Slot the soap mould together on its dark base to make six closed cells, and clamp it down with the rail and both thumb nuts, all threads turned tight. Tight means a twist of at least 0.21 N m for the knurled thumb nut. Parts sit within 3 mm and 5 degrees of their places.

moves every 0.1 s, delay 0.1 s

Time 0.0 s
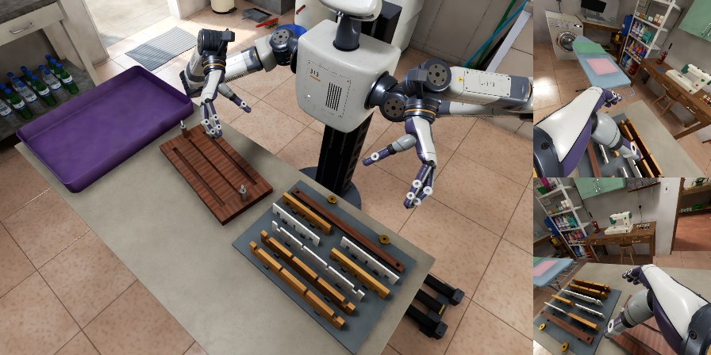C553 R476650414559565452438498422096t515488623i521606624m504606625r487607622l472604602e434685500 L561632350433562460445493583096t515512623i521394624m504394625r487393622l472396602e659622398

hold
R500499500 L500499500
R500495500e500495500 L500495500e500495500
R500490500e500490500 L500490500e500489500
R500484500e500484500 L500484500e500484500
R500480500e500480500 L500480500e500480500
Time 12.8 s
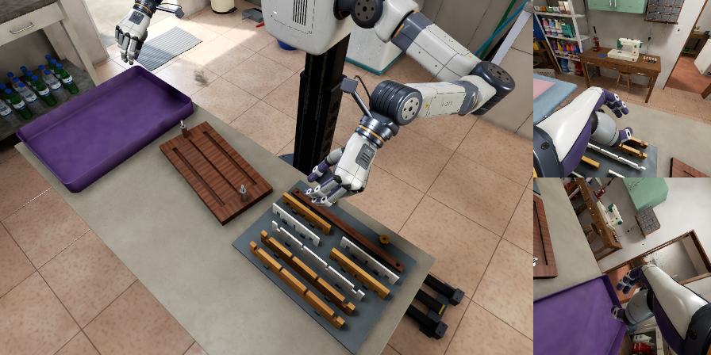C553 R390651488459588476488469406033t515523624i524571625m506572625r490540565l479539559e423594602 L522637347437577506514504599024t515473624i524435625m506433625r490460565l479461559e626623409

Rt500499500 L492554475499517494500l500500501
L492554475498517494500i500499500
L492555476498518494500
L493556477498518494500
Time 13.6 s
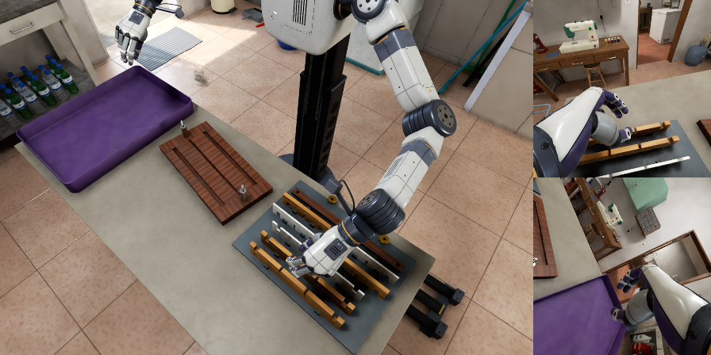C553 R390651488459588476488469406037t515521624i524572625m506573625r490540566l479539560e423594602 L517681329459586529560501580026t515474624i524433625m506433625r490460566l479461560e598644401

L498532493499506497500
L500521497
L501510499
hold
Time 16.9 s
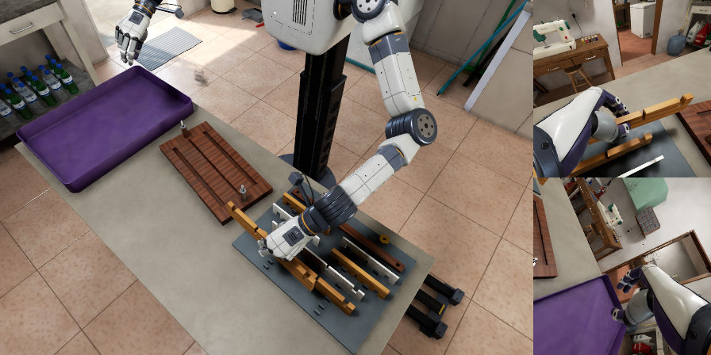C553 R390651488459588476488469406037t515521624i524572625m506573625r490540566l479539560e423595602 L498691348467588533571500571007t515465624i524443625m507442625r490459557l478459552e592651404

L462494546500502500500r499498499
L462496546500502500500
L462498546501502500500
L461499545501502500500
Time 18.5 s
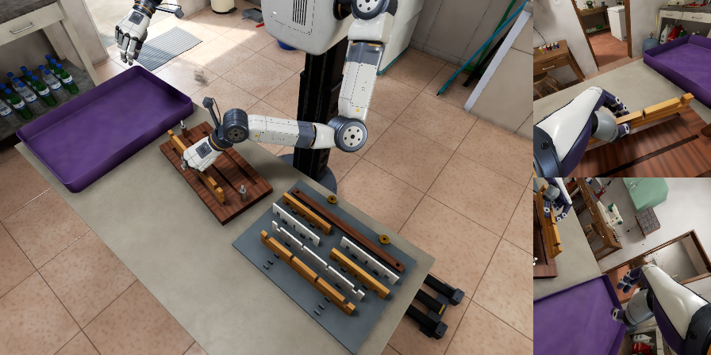C553 R390651488459588476488469406037t515521624i524572625m506573625r490540566l479539560e423595602 L441695416470588537577500563007t515465624i524443625m507442625r490457556l478458551e556670420

hold
hold
hold
hold
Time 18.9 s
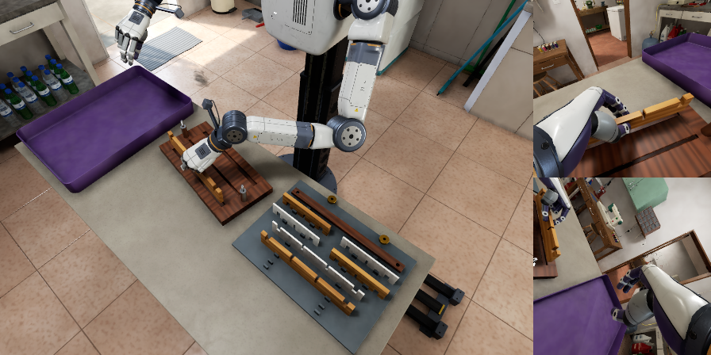C553 R390651488459588476488469406037t515521624i524572625m506573625r490540566l479539560e423594601 L440698417470588537577500563007t515465624i524443625m507442625r490457556l478458551e556670421

L500502500499500499500
L500505500498500498500
L499508500497500497500
L499508500497499497500
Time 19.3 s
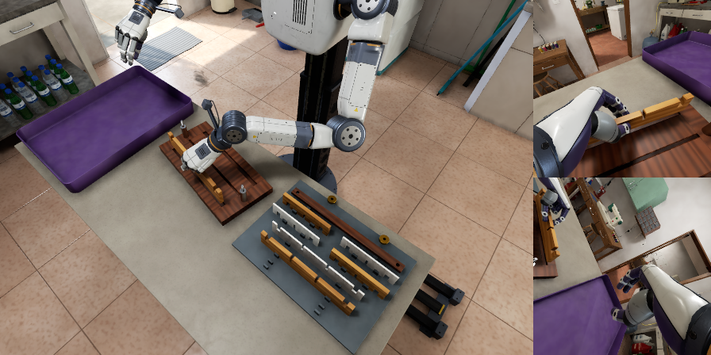C553 R390651488459588476488469406037t515521624i524572625m506573625r490540566l479539560e423594602 L440699417471589536577500563007t515465624i524443625m507442625r490457556l478458551e555670421

L499507500
L500507501499500498500
L500506500
L500505500
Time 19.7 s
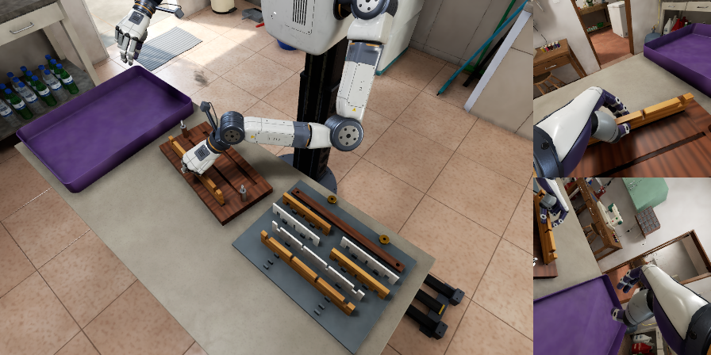C553 R390651488459588476488469406037t515521624i524572625m506573625r490540566l479539560e423594602 L440702417474591533577499564007t515465624i524443625m507442625r490457556l478458551e554671422

L499503501
L499502502
L499502501501500501500
L500503500
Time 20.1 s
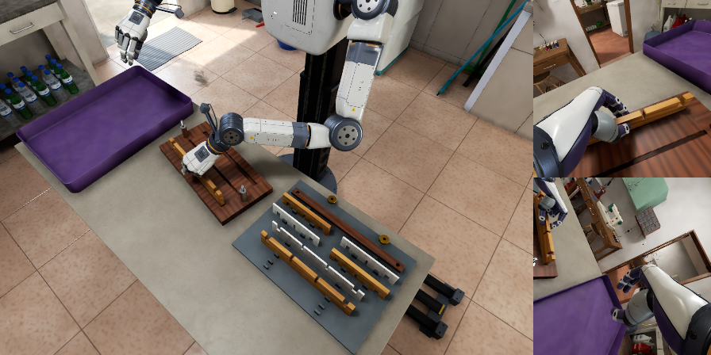C553 R390651488459588476488469406037t515521624i524572625m506573625r490540566l479539560e423594601 L440703418474591533577499564007t515465624i524443625m507442625r490457556l478458551e554671422

L501504499502500502500
L501505499
L501504499501500501500
L500502500501500501500
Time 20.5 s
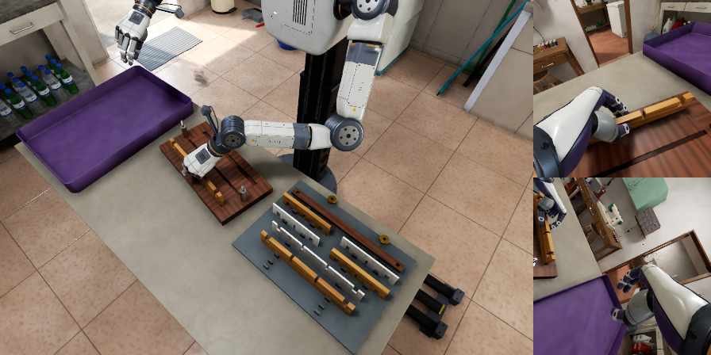C553 R390651488459588476488469406037t515521624i524572625m506573625r490540566l479539560e423594601 L440705417473590535577499564007t515465624i524443625m507442625r490457556l478458551e555671422

hold
hold
Lt502488496i499506498m499507497
L500500500t501496499i500502499m500502499
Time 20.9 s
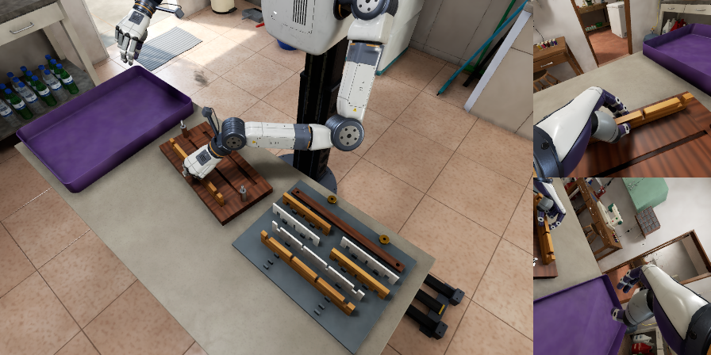C553 R390651488459588476488469406037t515521624i524572625m506573625r490540566l479539560e423594602 L440705417472589536577499564008t516465624i524443625m506442625r490457556l478458551e555672423

L500499500t500501500i500499500m500499500
L500498500t500503500i500497500m500497500
L500493500t500505500i500495500m500495500
L501486500t500508500i500491500m500491500r500502504l500502504
L504479497t500505500i500493500m500494500l500501503
L509475491500499500500t500503500m500496500r500502507l501502506
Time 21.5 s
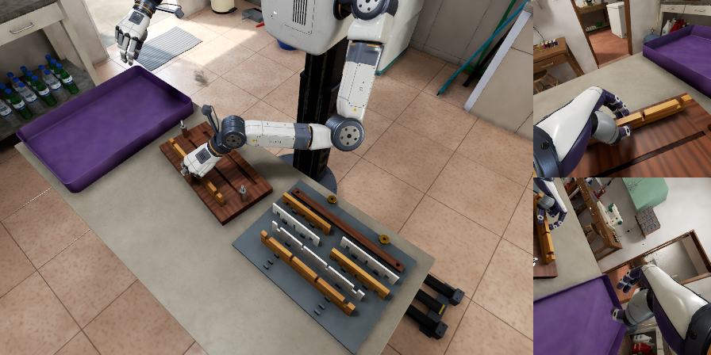C553 R390651488459588476488469406037t515521624i524572625m506573625r490540566l479539560e423594602 L440703417472589536577499564019t515470624i524437625m507436625r490457556l478459552e555671422

L520477479500498500500r500500504l501500503
L532483468500498500500r500500504l500500503
L540491461500498500500l500500502
L542496459r500500502
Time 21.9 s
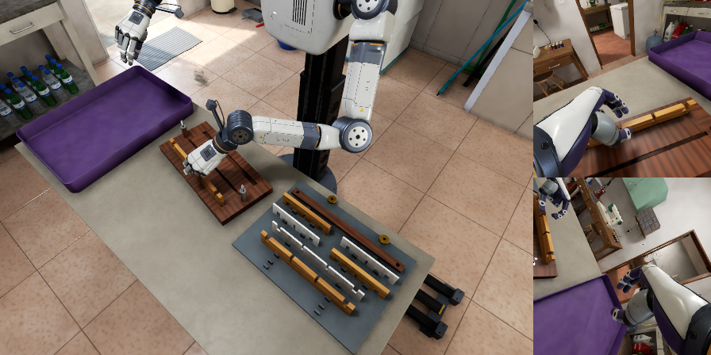C553 R390652488459588476488469406037t515521624i524572625m506573625r490540566l479539560e423594602 L447694410471589535576499565026t515473624i524433625m507433626r490459563l478460557e561669417

L542499459501499500500r500500502
L542499458501498501500l501500501
L542500459r500501501e538484488
L543501458500498500500e537482489
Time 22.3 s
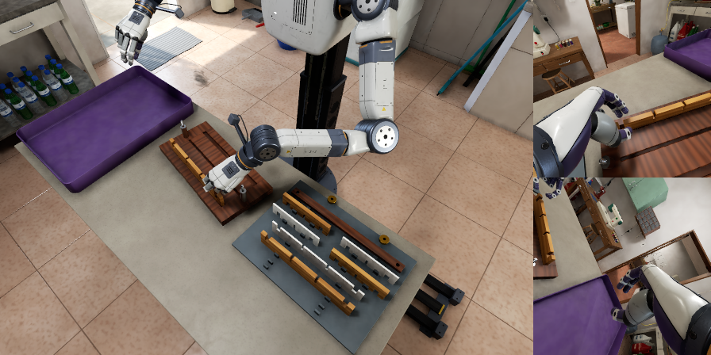C553 R390651488459588476488469406037t515521624i524572625m506573625r490540566l479539560e423594602 L464693394470589535574499567026t515473624i524433625m507433626r490459565l478461559e577664412

L543500458
L543501458500498500500
L542501458
L542501458500498500500
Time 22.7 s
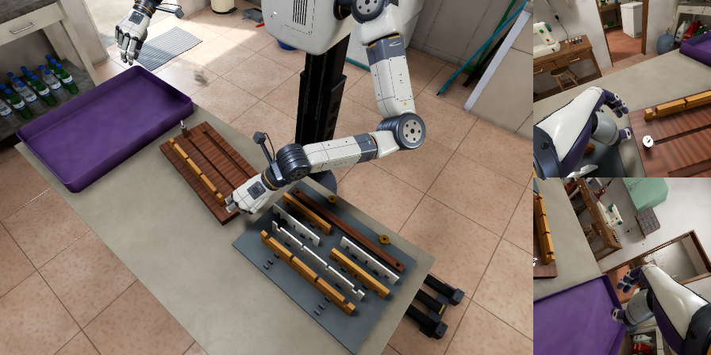C553 R390651488459588476488469406037t515521624i524572625m506573625r490540566l479539560e423594602 L481693377469589534573499569026t515473624i524433625m507433626r490460566l479461559e590657408

L543501457500498500500
L542502459
L542503458500498501500
L542503458
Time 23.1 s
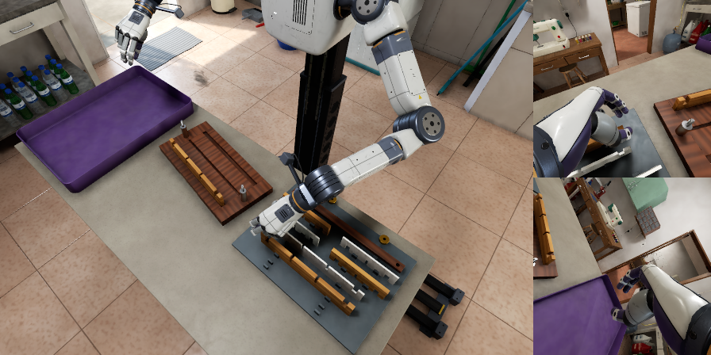C553 R390651488459588476488469406037t515521624i524572625m506573625r490540566l479539560e423594602 L498694360468589533571500570026t515473624i524433625m507433626r490460566l479461559e599651407

L543504458500498500500
L542505459500498500500
L537507464500498500500
L531508469500498500500
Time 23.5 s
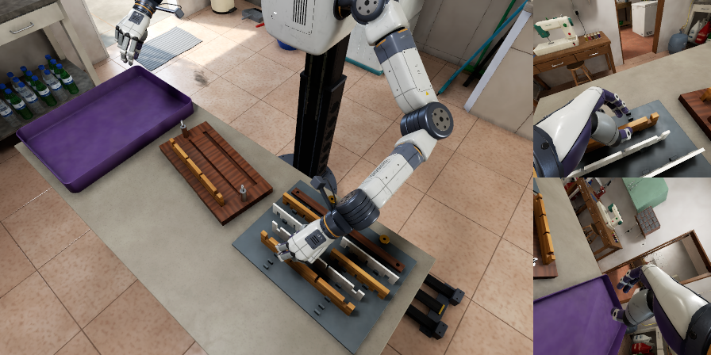C553 R390651488459588476488469406037t515521624i524572625m506573625r490540566l479539560e423594602 L514695343466588533570500572026t515473624i524433625m507433626r490460566l479461559e602648406

L520509480
L511510489
hold
L501503499
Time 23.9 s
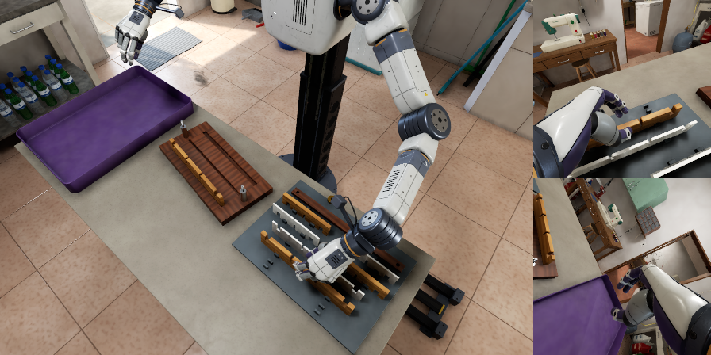C553 R390651488459588476488469406037t515521624i524572625m506573625r490540566l479539560e423594602 L523699334465588532568500573026t515473624i524433625m507433626r490460566l479461559e600648405

hold
hold
L500504500
L501509500
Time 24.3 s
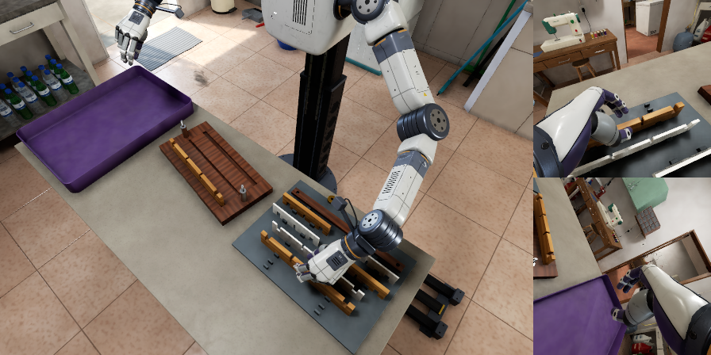C553 R390651488459588476488469406037t515521624i524572625m506573625r490540566l479539560e423594602 L524699334465588532568500573026t515473624i524433625m507433626r490460566l479461559e599648405

L500517500
L500522499t500496500i500505500m500506500
L500520499
L500513499t500496500i500505500m500506500
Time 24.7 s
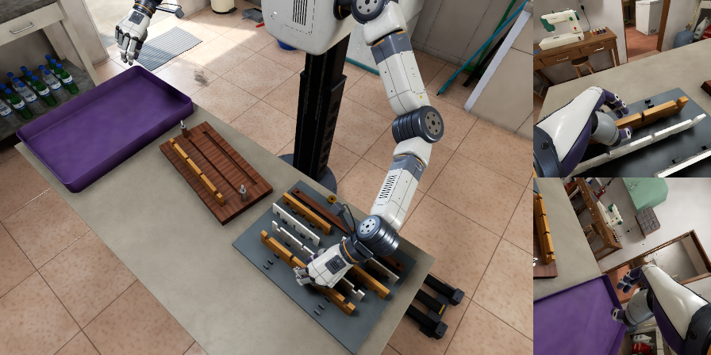C553 R390651488459588476488469406037t515521624i524572625m506573625r490540566l479539560e423594602 L524706334465588532568500573022t515472624i524435625m507435626r490460566l479461559e597651405

L500506500t500496500i500505500m500506500
Li500505500m500506500
Lt499497500i500505500m500506499
Lt499496500i500505500m500501499
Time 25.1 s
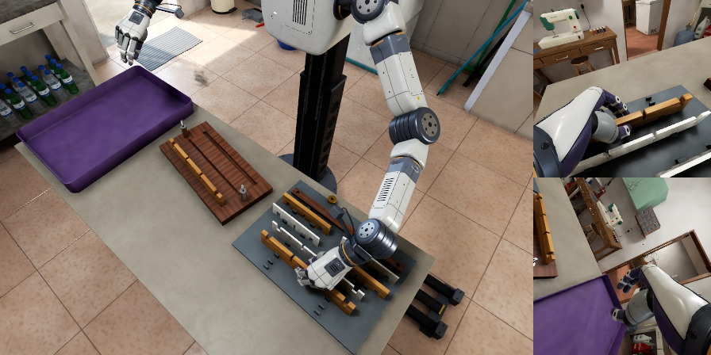C553 R390651488459588476488469406037t515521624i524572625m506573625r490540566l479539560e423594602 L524708334465588532568500573011t516467624i524441626m507442626r490460566l479461559e596652406

L500501500t500501500i500506500
Lt500497499i499502499m499503499
Lt501490497i498504498m499507498r500500498l500500499
L500500501t501483495i498506497m499509497r500500497l500500497
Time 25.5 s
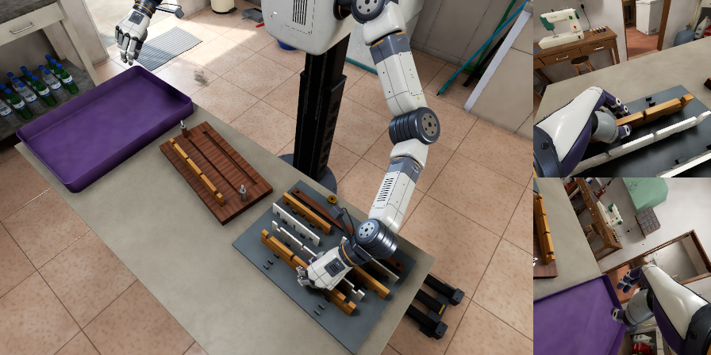C553 R390651488459588476488469406037t515521624i524572625m506573625r490540566l479539560e423594602 L524709334465588532568500573009t515468624i524444626m506443625r490460566l479461559e595652406

L501494500t502482494i498508497m499509496
L500486501i498509497m499510496r500500497l501499498
L498471504r500500497l501499498
L495459510l501499498
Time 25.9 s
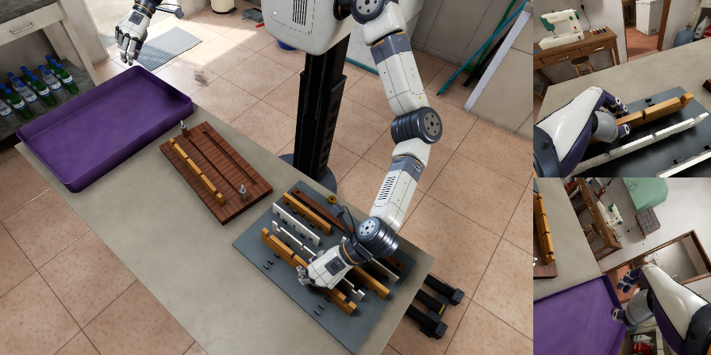C553 R390651488459588476488469406037t515521624i524572625m506573625r490540566l479539560e423594602 L524705334466588532568500573007t515466624i523444626m506444626r490460562l479460556e597651406

L489453520500501500500r500500497l500500498e525482499
L482456531500502500500e525482500
L477464540t501484494m500509495r500499497l500500498e522485502
L474470544501502501500e517488503
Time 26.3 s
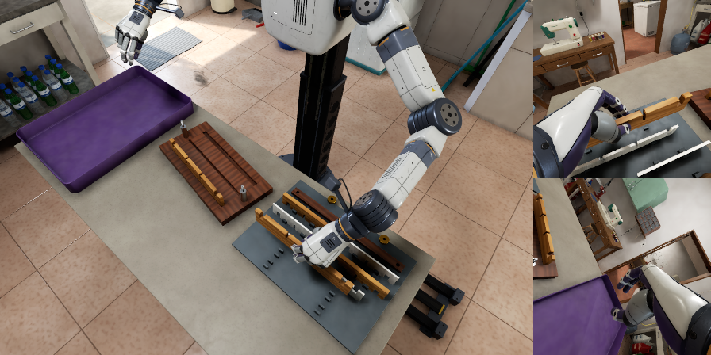C553 R390651488459588476488469406037t515521624i524572625m506573625r490540566l479539560e423595602 L519688343466589532569500572007t515466624i523444626m506444626r490460559l479460554e606645405

L473476547501502501500
L472480548500502501500r500499498l500499498
L471484551500502500500
L471487551501502500500
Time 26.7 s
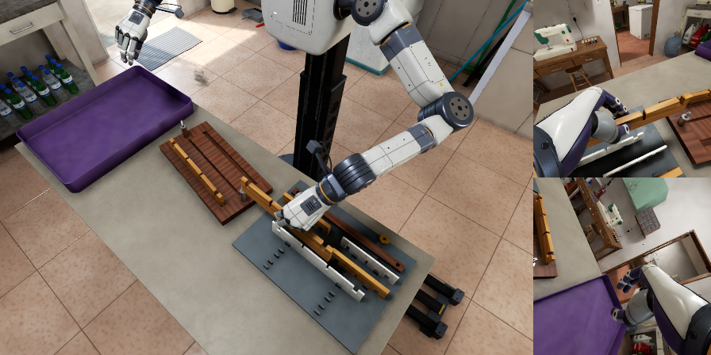C553 R390651488459588476488469406037t515521624i524572625m506573625r490540566l479539560e423594602 L508679362467588533571501571007t515466624i523444626m506444626r490459557l478459551e611641407

L471491551501502500500r500498499
L470494551500502500500
L469498552500502501500
L470499551501502501500
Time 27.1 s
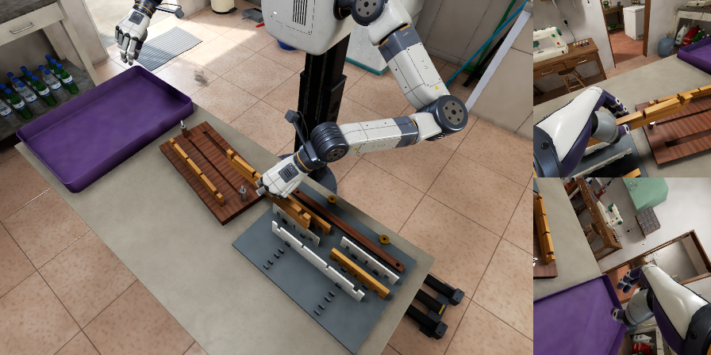C553 R390651488459588476488469406037t515521624i524572625m506573625r490540566l479539560e423594602 L496676383468588534573500569007t515466624i523444626m506444626r490457555l478458551e609644407

L471502552501502500500
L471504552500502500500
L471507551500502500500
L470509551500502500500
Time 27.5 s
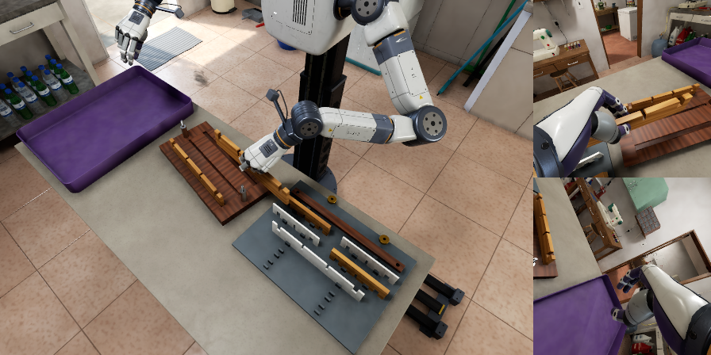C553 R390651488459588476488469406037t515521624i524572625m506573625r490540566l479539560e423594601 L485677403468588535574500567007t515466624i523444626m506444626r490457555l478458551e601653409

L470512551500502500500
L471515550500502500500
L473520549500502500500
L474525546500502500500t500484495
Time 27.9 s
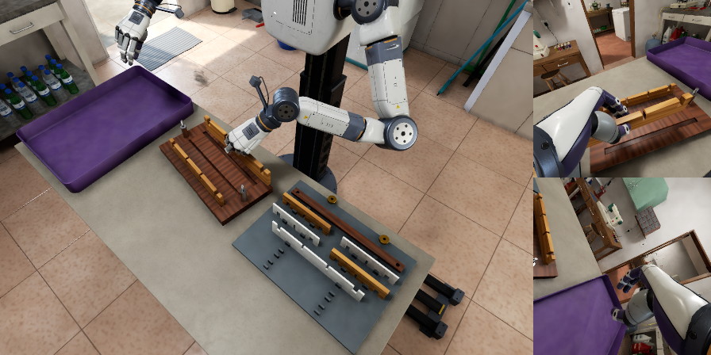C553 R390651488459588476488469406037t515521624i524572625m506573625r490540566l479539560e423594601 L474682420469588536576500565007t515466624i523444626m506444626r490457555l478458551e588664415

L479530536500502500500
L485531527500502500500
L492526515
L497518506
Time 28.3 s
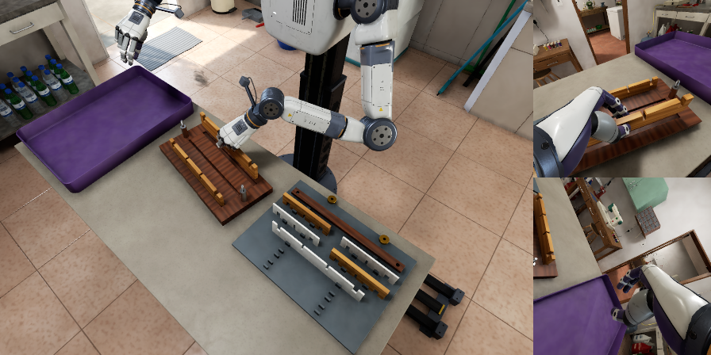C553 R390651488459588476488469406037t515521624i524572625m506573625r490540566l479539560e423594602 L465694437470588536578500563007t515466624i523444626m506444626r490457555l478458551e580673424

L500509501
hold
hold
L499502499
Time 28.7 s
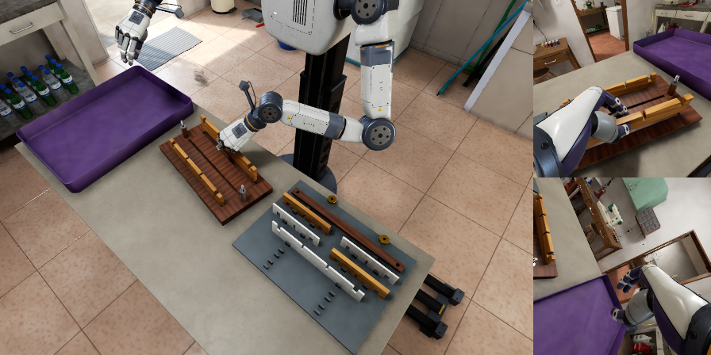C553 R390651488459588476488469406037t515521624i524572625m506573625r490540566l479539560e423594602 L465698437470588536578500563007t515466624i523444626m506444626r490457555l478458551e580675426

L499505499499500499500
L499508499498500498500
L498508499498499497500
L499508499
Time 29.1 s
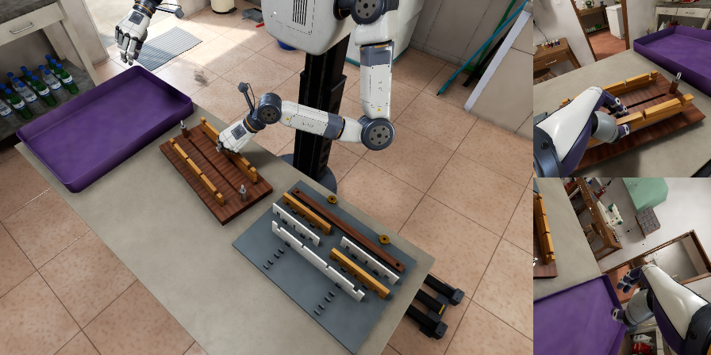C553 R390651488459588476488469406037t515521624i524572625m506573625r490540566l479539560e423594602 L465700437472589535578500563007t515466624i523444626m506444626r490457555l478458551e579675426

L499506500499500499500
L500506500
L500505500
L500504501
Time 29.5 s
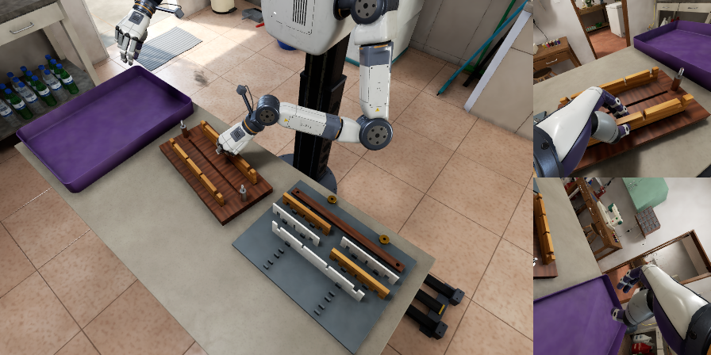C553 R390651488459588476488469406037t515521624i524572625m506573625r490540566l479539560e423594602 L464703437473590534577500563007t515466624i523444626m506444626r490457555l478458551e578675427

L499502502
L499502501
L500503500501500501500
L501504499502500502500
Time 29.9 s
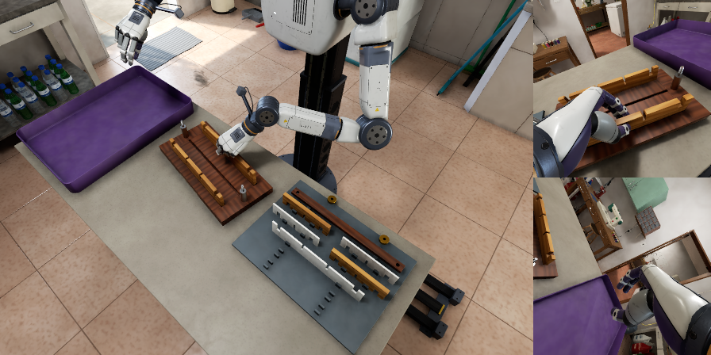C553 R390651488459588476488469406037t515521624i524572625m506573625r490540566l479539560e423594602 L464704437473590534577500563007t514466624i523444626m506444626r490457555l478458551e578676428

L501504499502500502500
L501503499
L501502499501500500500
hold
